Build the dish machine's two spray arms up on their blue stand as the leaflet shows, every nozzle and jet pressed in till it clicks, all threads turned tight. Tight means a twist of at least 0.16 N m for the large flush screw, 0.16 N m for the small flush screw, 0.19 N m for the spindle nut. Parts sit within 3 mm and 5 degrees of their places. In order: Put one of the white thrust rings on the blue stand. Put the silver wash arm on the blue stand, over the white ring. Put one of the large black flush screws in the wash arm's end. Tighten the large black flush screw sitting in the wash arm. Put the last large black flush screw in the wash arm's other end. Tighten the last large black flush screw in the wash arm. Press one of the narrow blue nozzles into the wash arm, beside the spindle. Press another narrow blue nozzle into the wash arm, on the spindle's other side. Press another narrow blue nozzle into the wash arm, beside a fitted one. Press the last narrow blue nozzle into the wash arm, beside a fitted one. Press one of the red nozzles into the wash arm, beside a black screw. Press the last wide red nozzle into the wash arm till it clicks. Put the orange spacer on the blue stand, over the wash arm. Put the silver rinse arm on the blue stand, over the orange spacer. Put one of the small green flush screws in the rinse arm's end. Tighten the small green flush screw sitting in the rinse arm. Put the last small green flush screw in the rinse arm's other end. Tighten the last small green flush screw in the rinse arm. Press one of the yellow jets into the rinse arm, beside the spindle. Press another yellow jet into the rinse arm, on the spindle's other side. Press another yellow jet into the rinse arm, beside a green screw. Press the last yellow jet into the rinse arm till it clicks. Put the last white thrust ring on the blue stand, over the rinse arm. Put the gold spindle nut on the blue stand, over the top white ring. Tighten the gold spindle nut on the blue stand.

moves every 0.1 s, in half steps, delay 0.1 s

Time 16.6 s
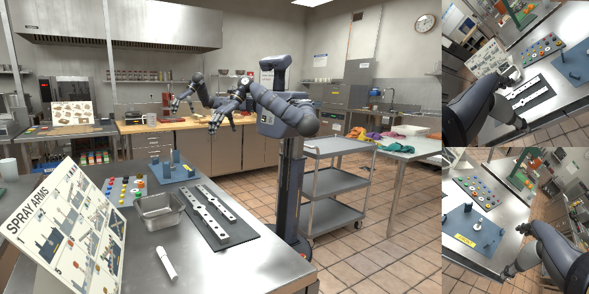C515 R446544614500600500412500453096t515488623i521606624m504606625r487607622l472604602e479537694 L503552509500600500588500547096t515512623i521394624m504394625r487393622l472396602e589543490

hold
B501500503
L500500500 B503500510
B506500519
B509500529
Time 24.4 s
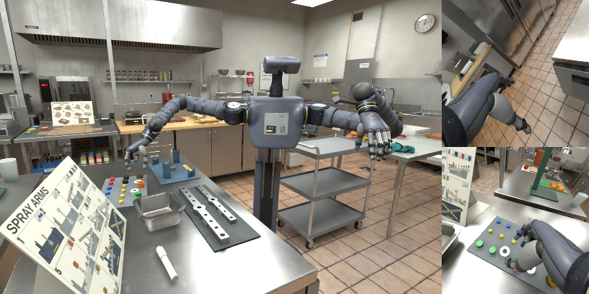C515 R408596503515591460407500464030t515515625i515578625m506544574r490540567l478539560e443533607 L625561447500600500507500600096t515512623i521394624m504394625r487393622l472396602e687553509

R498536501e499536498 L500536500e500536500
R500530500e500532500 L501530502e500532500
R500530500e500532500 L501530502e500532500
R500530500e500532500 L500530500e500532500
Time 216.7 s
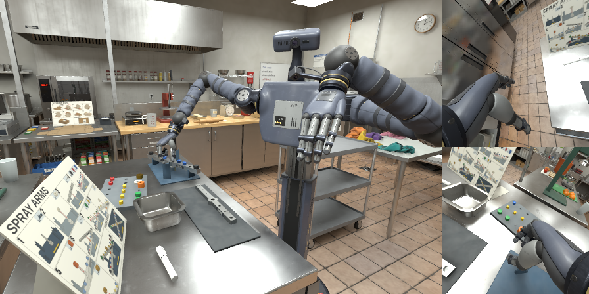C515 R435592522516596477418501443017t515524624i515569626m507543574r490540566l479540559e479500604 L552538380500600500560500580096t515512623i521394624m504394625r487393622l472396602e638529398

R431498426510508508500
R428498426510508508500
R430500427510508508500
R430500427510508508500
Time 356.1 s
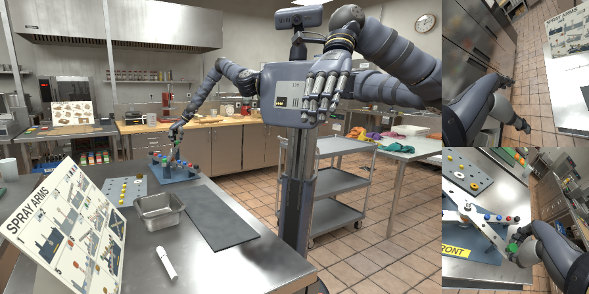C515 R434589609500600500403500477016t514529624i524560626m506560625r490543556l478542551e504477620 L552517379500600500560500580096t515512623i521394624m504394625r487393622l472396602e638508398

R500510500
R500510500
R500510500
R500510500
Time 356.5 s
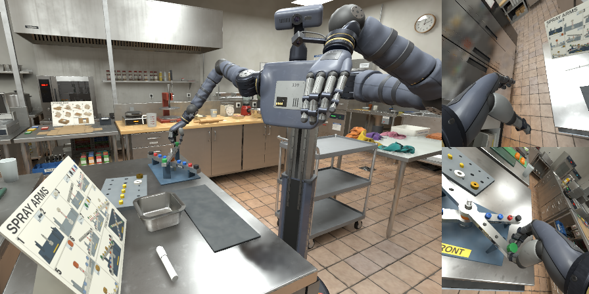C515 R434591609500600500403500477016t514529624i524560626m506560625r490543556l478542551e504480621 L552517379500600500560500580096t515512623i521394624m504394625r487393622l472396602e638508398

R502510499
R500500500
hold
R500500500
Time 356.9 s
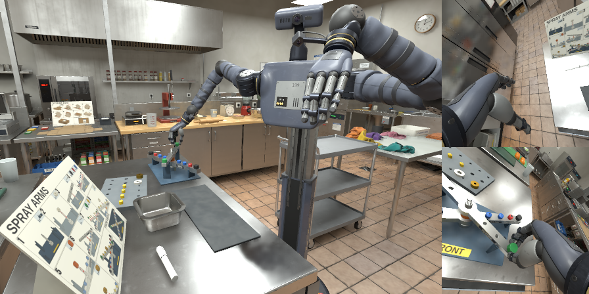C515 R434592609500600500403500477016t514529624i524560626m506560624r490543556l478542551e504480621 L552517379500600500560500580096t515512623i521394624m504394625r487393622l472396602e638508398

hold
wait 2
R500500500500530500500e545532522
R502500499500560500500m500495498
R503500500500574500500e573590532
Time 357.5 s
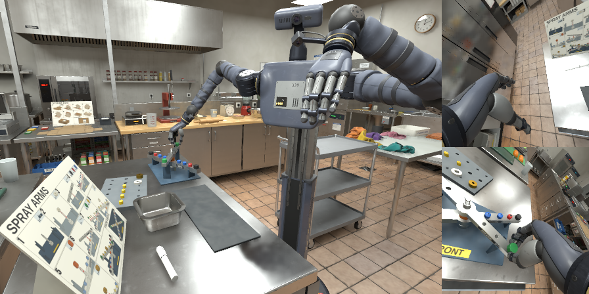C515 R434592609500600500400500499016t514529624i524560626m506560625r490543556l478542551e513488626 L552517379500600500560500580096t515512623i521394624m504394625r487393622l472396602e638508398

R501502502500582500500
R501502502502590499500
R500500500502594499500
R500502500502594499500
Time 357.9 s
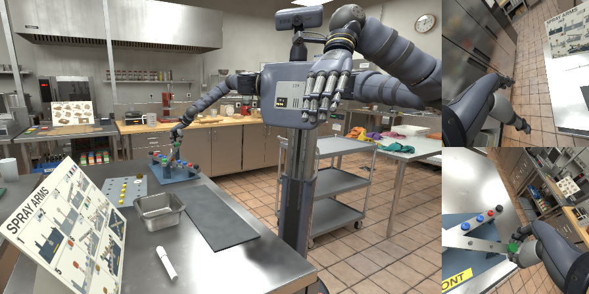C515 R434592609500600500415500553016t514529624i524560626m506560625r490543556l478542551e517505628 L552517379500600500560500580096t515512623i521394624m504394625r487393622l472396602e638508398

R500502500500592500500
R503502500499592498500
R501502502500592497500e434536475
R500502500500594497500
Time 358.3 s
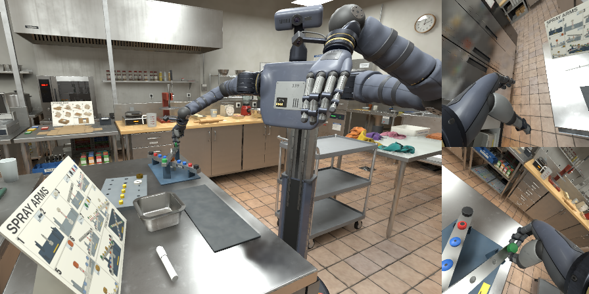C515 R434592610500600499478500597016t514529624i524560626m506560625r490543556l478542551e505514623 L552517379500600500560500580096t515512623i521394624m504394625r487393622l472396602e638508398

R502502499500594497500
R502502499500592497500e425490467
R500500500500592497500t505519494i497486495e422460465
R500500500502574499500e441460471
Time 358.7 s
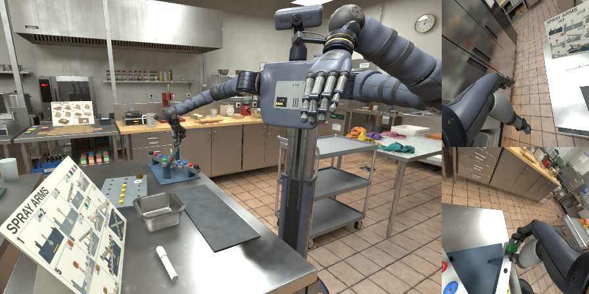C515 R435592610501600500546500589016t514529624i524560626m506560625r490543556l478542551e490512616 L552517379500600500560500580096t515512623i521394624m504394625r487393622l472396602e638508398

R500500500500538500500
hold
hold
hold
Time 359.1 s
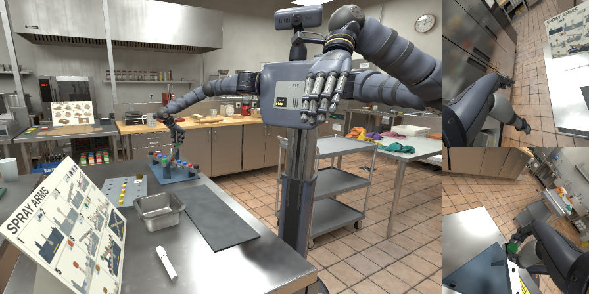C515 R435592609500600500561500580016t514529624i525560626m506560625r490543556l478542551e486510614 L552517379500600500560500580096t515512623i521394624m504394625r487393622l472396602e638508398

R500500500500498500500t503511498i498492498m500497499
R500502500500496500500t500501500i500499500m500499500
R500502500500494500500t500499500i500501500m500501500
R500500500500486500500t500498500i500503500m500503500
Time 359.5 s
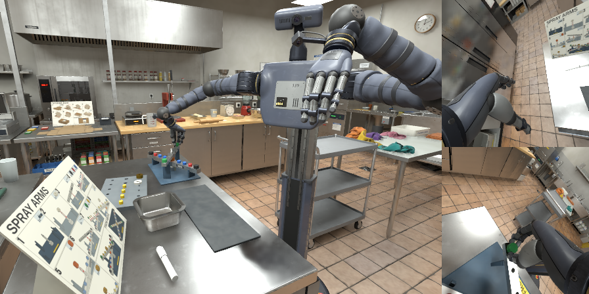C515 R435592609501600500559500581018t514528625i525561626m506560625r490543556l478542551e486510614 L552517379500600500560500580096t515512623i521394624m504394625r487393622l472396602e638508398

R500502500500454500500t500497500i500504500m500504500
R498502501500420500500t500494499i500509499m500507500r500499502l500499501
R501500502498404501500t501496499i499507499m500506500r500499504l501498503
R502498499498402501500t501499500l501498506e562478532
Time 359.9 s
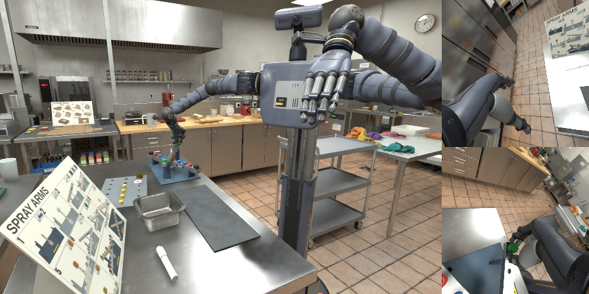C515 R434592610501600500511500599030t514523624i525569626m506567625r490542558l478541552e493506619 L552517379500600500560500580096t515512623i521394624m504394625r487393622l472396602e638508398

R500496500500402500500i499501500m501502500r500499506l500499503
R498498501500402500500
R498500501498402501500t500501500r500499505l500500502e568466523
R499500498498404501500r500499503
